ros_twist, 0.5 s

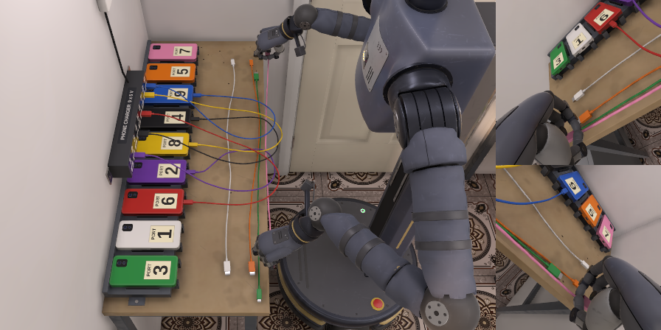R 325 -412 46, 0 -25 -97, 100 1 0, 0, tips 18 41 107, 19 53 108, 7 46 63, -10 43 56, -22 42 51. L 334 296 46, 1 10 -99, -100 -9 -2, 0, tips 18 -41 107, 19 -53 108, 7 -45 62, -10 -43 56, -22 -42 50. Base. Camera 393 793 1144, 0 -58 -82, -100 0 0

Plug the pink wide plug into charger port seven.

right_twist: {linear: {x: -0.187, y: 0.056, z: 0.009}, angular: {x: -0.01, y: -0.01, z: 0.05}}
right_gripper: {position: 0.000}
right_thumb: {thumb_x: -0.001, thumb_y: -0.005, thumb_z: 0.005}
right_index: {index_x: -0.001, index_y: 0.005, index_z: 0.005}
right_middle: {middle_x: 0.000, middle_y: 0.000, middle_z: -0.002}
right_ring: {ring_x: 0.000, ring_y: 0.000, ring_z: 0.000}
right_little: {little_x: 0.000, little_y: 0.000, little_z: 0.000}
left_twist: {linear: {x: -0.201, y: 0.055, z: 0.011}, angular: {x: 0.00, y: 0.00, z: -0.01}}
left_gripper: {position: 0.000}
left_thumb: {thumb_x: 0.001, thumb_y: -0.009, thumb_z: -0.009}
left_index: {index_x: 0.001, index_y: 0.009, index_z: -0.009}
left_middle: {middle_x: 0.000, middle_y: 0.000, middle_z: 0.000}
left_ring: {ring_x: 0.000, ring_y: 0.000, ring_z: 0.000}
left_little: {little_x: 0.000, little_y: 0.000, little_z: 0.000}
cmd_vel: {linear: {x: 0.000, y: 0.000}, angular: {z: 0.000}}
